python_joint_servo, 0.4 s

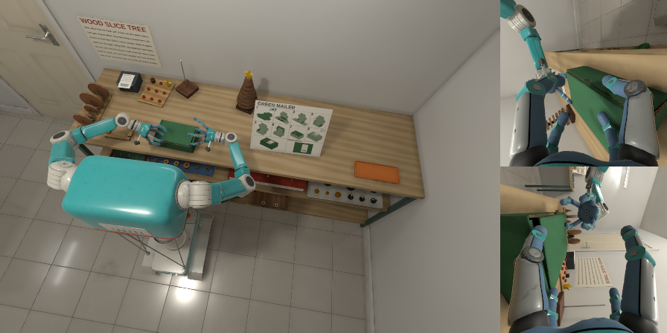R joints 27 38 -29 84 138 -59 -47, 472 -131 930, 9 99 4, 70 -9 71, 126, tips 0 -72 123, 73 0 123, 0 73 123, -73 0 124. L joints 47 45 -53 102 104 -49 -10, 421 39 910, -6 -85 -53, -62 44 -64, 73, tips 0 44 123, 43 0 123, 0 -43 123, -41 0 123. Torso joints 439. Base. Camera -318 -480 2176, 45 1 -90, 12 -99 5
right.servo_j([0.467, 0.659, -0.498, 1.458, 2.404, -1.036, -0.816])
right.gripper.move(0.126)
right.move_thumb(0.000, -0.072, 0.123)
right.move_index(0.073, 0.000, 0.123)
right.move_middle(0.000, 0.073, 0.123)
right.move_ring(-0.073, 0.000, 0.124)
left.servo_j([0.827, 0.777, -0.926, 1.782, 1.823, -0.850, -0.178])
left.gripper.move(0.073)
left.move_thumb(0.000, 0.044, 0.123)
left.move_index(0.043, 0.000, 0.123)
left.move_middle(0.000, -0.043, 0.123)
left.move_ring(-0.041, 0.000, 0.123)
torso.move(0.439)
base.move(0.000, 0.000, 0.000)

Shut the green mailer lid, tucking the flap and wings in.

right.servo_j([0.467, 0.657, -0.494, 1.453, 2.402, -1.041, -0.817])
right.move_thumb(0.000, -0.097, 0.108)
right.move_index(0.072, 0.000, 0.123)
right.move_ring(-0.096, 0.000, 0.109)
left.servo_j([0.808, 0.770, -0.903, 1.773, 1.844, -0.856, -0.221])
left.gripper.move(0.075)
left.move_index(0.044, 0.000, 0.123)
left.move_middle(0.000, -0.044, 0.123)
left.move_ring(-0.050, 0.000, 0.124)
